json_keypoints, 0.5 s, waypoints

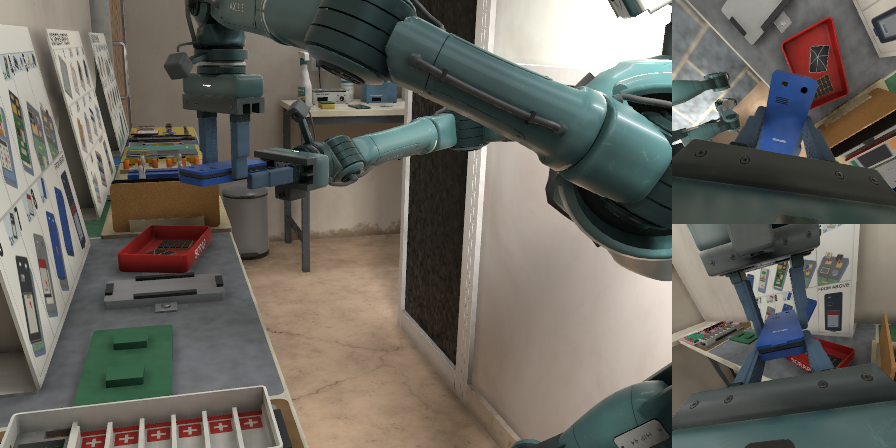R 558 142 103, 32 95 0, 95 -32 0, 49. L 567 169 123, 0 1 -100, 95 -31 0, 50. Base. Camera 86 934 286, 37 -89 -26, -92 -39 1
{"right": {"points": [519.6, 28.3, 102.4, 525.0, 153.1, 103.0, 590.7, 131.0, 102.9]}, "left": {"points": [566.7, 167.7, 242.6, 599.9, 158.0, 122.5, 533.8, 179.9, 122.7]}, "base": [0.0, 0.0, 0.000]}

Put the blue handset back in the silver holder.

{"right": {"points": [519.7, 28.3, 102.2, 518.8, 155.1, 103.0, 596.9, 129.0, 102.9]}, "left": {"points": [566.5, 167.5, 242.8, 593.7, 159.9, 122.8, 540.0, 177.7, 122.8]}, "base": [-0.1, 0.1, 0.000]}
